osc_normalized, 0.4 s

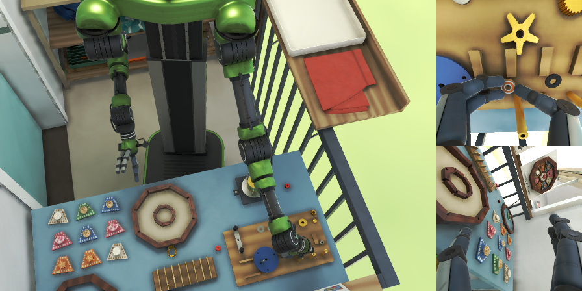R 392 -169 153, 99 7 -15, 16 -26 95, 126, tips 0 -75 146, 12 74 147, -12 74 147. L 662 485 22, 0 0 -100, -12 99 0, 13, tips 0 16 129, 12 -15 130, -12 -14 131. Base. Camera 1023 140 1674, -45 2 -89, -1 100 3

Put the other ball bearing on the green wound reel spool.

[0.000, 0.000, 0.000, 0.000, 0.000, 0.000, -1.00, 0.000, 0.000, 0.000, 0.000, 0.000, 0.000, 0.000, 0.000, 0.000, -0.352, -0.190, 0.271, 0.004, -0.004, -0.090, 0.86, 0.000, 0.000, 0.000, 0.000, 0.000, 0.000, 0.000, 0.000, 0.000, 0.000, 0.000, 0.000]
